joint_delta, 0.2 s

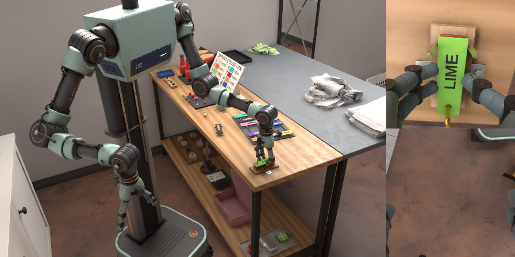R joints -15 39 112 38 -92 -76, 347 -385 146, 0 0 -100, 0 100 0, 126, tips 0 -75 146, 12 74 147, -12 74 147. L joints 19 0 64 -1 -83 151, 510 236 41, 0 1 -100, 88 -48 -1, 25, tips 0 21 145, 12 -21 146, -12 -21 146. Torso joints 892. Base. Camera 1056 -906 976, -55 66 -51, 79 60 -7

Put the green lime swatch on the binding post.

Rt500500500i500500500m500500500 L502500480500519500502t500502500i500498500m500498500 B500500500
